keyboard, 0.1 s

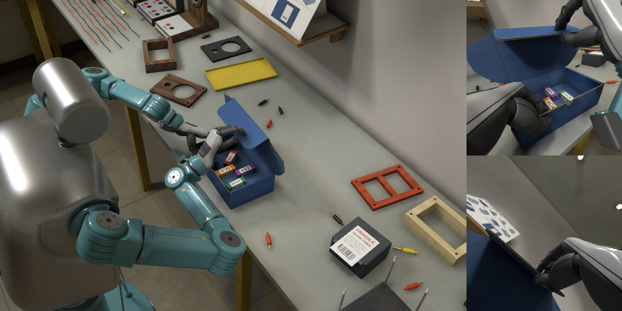R 13 975 1050, 86 13 49, 11 -99 6, 0, tips 15 37 124, 22 51 124, 3 53 126. L -100 1128 1093, 21 82 -53, -93 1 -37, 0, tips 15 -41 124, 18 -53 125, 5 -53 124. Base. Camera 1969, 0 71 70, 100 1 0

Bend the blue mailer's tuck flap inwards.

R> a2 r8 s1 k1 j2
